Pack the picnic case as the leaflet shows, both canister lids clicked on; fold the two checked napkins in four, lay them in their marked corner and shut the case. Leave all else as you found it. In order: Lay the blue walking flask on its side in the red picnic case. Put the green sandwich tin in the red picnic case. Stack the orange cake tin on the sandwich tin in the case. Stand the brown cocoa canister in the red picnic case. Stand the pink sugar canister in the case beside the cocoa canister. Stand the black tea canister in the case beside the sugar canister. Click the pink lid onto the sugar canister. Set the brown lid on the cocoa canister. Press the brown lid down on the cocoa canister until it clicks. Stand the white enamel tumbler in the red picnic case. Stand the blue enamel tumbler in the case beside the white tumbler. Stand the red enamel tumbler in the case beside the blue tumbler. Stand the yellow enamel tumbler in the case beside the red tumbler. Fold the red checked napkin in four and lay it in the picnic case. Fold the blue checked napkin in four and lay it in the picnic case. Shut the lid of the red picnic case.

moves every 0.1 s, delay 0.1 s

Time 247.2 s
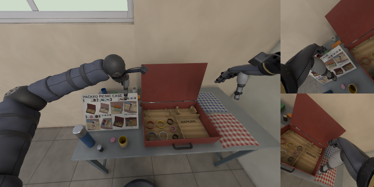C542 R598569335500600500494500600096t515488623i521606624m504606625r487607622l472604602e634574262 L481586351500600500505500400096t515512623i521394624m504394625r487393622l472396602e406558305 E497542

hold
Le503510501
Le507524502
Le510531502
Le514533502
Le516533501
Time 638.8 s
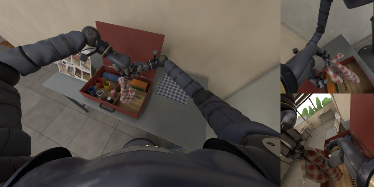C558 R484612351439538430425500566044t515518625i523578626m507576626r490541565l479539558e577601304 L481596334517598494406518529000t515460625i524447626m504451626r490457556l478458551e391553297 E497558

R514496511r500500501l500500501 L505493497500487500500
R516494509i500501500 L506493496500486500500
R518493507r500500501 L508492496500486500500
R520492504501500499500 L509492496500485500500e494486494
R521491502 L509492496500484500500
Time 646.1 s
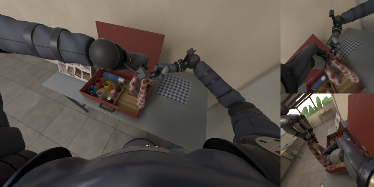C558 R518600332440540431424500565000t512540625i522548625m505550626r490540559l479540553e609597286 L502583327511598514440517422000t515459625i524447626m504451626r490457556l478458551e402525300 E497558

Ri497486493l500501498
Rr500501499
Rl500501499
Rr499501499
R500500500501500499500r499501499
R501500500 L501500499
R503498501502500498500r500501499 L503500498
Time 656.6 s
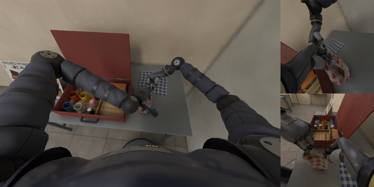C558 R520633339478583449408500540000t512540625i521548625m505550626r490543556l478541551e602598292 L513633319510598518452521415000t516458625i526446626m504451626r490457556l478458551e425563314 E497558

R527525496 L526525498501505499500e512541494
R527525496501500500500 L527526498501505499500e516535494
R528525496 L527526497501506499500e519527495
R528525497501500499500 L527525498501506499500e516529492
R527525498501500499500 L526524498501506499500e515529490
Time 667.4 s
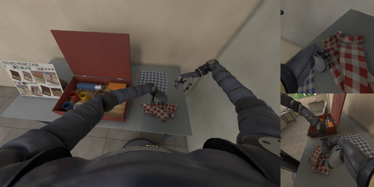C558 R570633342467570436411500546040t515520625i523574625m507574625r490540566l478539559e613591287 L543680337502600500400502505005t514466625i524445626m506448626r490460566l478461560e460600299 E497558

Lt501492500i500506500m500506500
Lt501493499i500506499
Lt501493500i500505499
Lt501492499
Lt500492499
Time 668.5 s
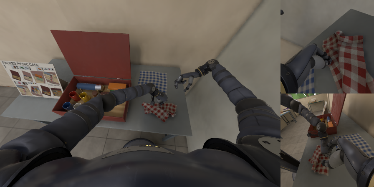C558 R569633342467570436411500546040t515520625i523574625m507574625r490540566l478539559e613591286 L543680336502600500400502505000t516456624i525453624m506455625r490460563l479460557e460600299 E497558

L499503500t504466481r500500497l500500498
Lr500500497l500500498
Ll500500498
Lr500499497l500499498
Ll500499498
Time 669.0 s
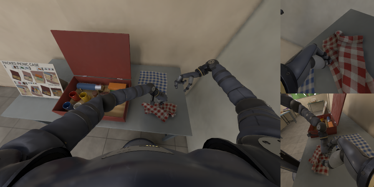C558 R570633342467570436411500546040t515520625i523574625m507574625r490540566l478539559e613591287 L543680337502600499400502505000t516456624i524454624m506455625r490460558l479460553e460600299 E497558

L500504499
Lr499499499l500499499
L500503500
Lr500498499
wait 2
L499499499t504470484i495512494m498511492
L500496499500499500500t501491494i499498499m500494498r499500503l501502502
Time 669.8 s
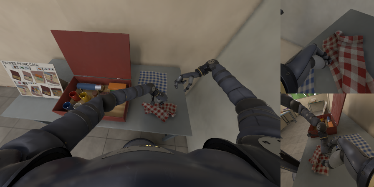C558 R570633342467570436411500546040t515520625i523574625m507574625r490540566l478539559e613591287 L543680337502600499400502505000t515456624i524453624m506455625r490457556l478458551e459600299 E497558

L503494499501498501500t500519500i501479502m502472503r500501504l501502506
L506495498501497502500t500527502i503470501m501468502r500502508l501502507
L507497497t499531502i500475500m500475501l500501505
L506500498500499501500i499486498m499488498r500501504l500501503
L503501499t500508499i499496499r500500502
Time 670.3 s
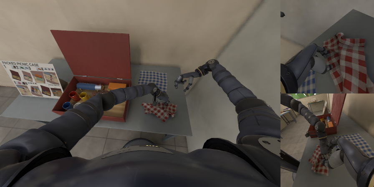C558 R569633342467570436411500546040t515520625i523574625m507574625r490540566l478539559e613591286 L545678336500600500400500501045t515482625i525423626m507423626r490459564l479461558e460599300 E497558

Lr500500502
Lm500499500
hold
L500500500
L500504500
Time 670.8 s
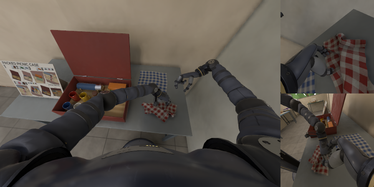C558 R570633342467570436411500546040t515520625i523574625m507574625r490540566l478539559e613591286 L546678335500600500400500501052t515487624i524420626m507420625r490459566l479461559e461599300 E497558

L501508500
L501508500
L500507500
Li500498500
L498506500
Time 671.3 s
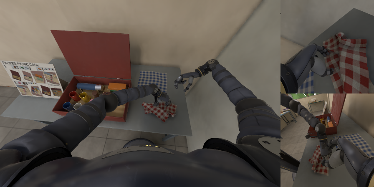C558 R570633342467570436411500546040t515520625i523574625m507574625r490540566l478539559e613591287 L547680336500600500400500501052t515487624i524422625m507420625r490459566l479461559e463600299 E497558

L498505500
Li499497500
Lm499500501
hold
hold
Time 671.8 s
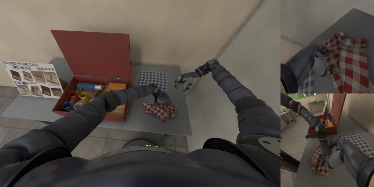C558 R570633342467570436411500546040t515520625i523574625m507574625r490540566l478539559e613591287 L547680336500600500400500501052t515487624i523420625m506420625r490459566l479461559e463600299 E497558

Lm500499501
hold
Li501499500
Lt500499500
Lt500494500i501504500m500504500
Lt500495500i500505500m500505500
Lt500495500i500505500
L498504500t500495500i500505500m500504500
Lm500504500
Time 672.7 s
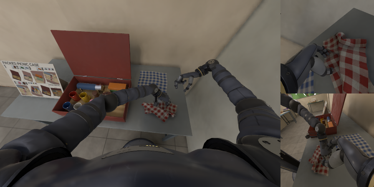C558 R570633342467570436411500546040t515520625i523574625m507574625r490540566l478539559e613591287 L547680336500600500400500501046t515485624i524423625m506424625r490459566l479461559e463600299 E497558

Lt500496500i500505500m500504500
L498505500t500496500i500505500m500504500
Lt500495500m500504500
Li500505500m500504500
L498504500t501495500i500505500m500504500
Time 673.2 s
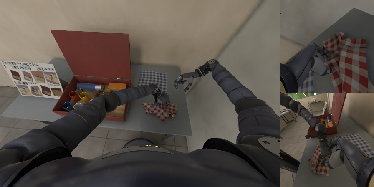C558 R570633342467570436411500546040t515520625i523574625m507574625r490540566l478539559e613591287 L547680336500600500400500501037t514482624i524428625m506430625r490459566l479461559e463600299 E497558

Lt501495500m500504500
Lt501495500i500505500m500504500
Lt500494500i500505500m500504500
Li500505500m500504500
L499505499t500494500i499505500m500504500
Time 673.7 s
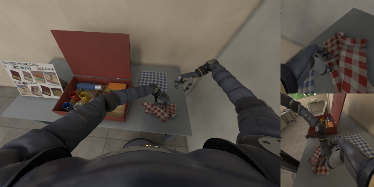C558 R570633342467570436411500546040t515520625i523574625m507574625r490540566l478539559e613591287 L546680336500600500400500501026t514477625i524435625m506437625r490459566l479461559e463600299 E497558

Lt501494500i499505500m500504500
Lt501493500i500505500m500504500
L499504500t501492499i500505500m500505500
Lt501492499i500505500m500505500
Lt501492499i500505500m500505500
